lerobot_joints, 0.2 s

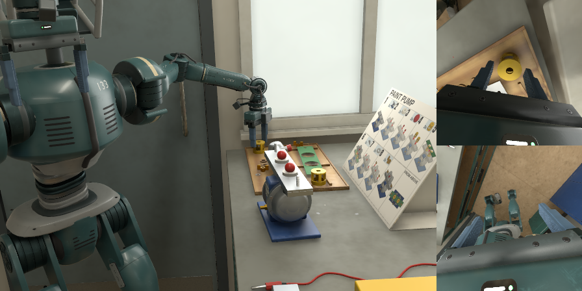R joints 155 37 -112 103 -37 100 -119, 320 -148 426, 0 0 -100, 0 -100 0, 110. L joints 85 129 -104 78 -82 73 131, 27 723 51, 0 0 -100, -8 100 0, 59. Torso joints 409. Base. Camera 1057 -465 558, -69 65 -31, 70 71 -6
{"right_j1.pos": 154.9, "right_j2.pos": 36.5, "right_j3.pos": -111.8, "right_j4.pos": 103.0, "right_j5.pos": -36.9, "right_j6.pos": 99.8, "right_j7.pos": -119.0, "right_grip.pos": 100, "left_j1.pos": 84.5, "left_j2.pos": 129.1, "left_j3.pos": -104.5, "left_j4.pos": 77.7, "left_j5.pos": -82.2, "left_j6.pos": 72.5, "left_j7.pos": 131.4, "left_grip.pos": 54, "t1.pos": 409.1, "forward.pos": 0.0, "left.pos": 0.0, "turn_left.pos": 0.0}

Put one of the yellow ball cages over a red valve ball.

{"right_j1.pos": 154.7, "right_j2.pos": 36.7, "right_j3.pos": -111.5, "right_j4.pos": 103.2, "right_j5.pos": -37.1, "right_j6.pos": 99.8, "right_j7.pos": -118.9, "right_grip.pos": 100, "left_j1.pos": 87.2, "left_j2.pos": 128.5, "left_j3.pos": -107.9, "left_j4.pos": 76.7, "left_j5.pos": -83.3, "left_j6.pos": 70.8, "left_j7.pos": 131.3, "left_grip.pos": 54, "t1.pos": 409.7, "forward.pos": 0.0, "left.pos": 0.0, "turn_left.pos": 0.0}
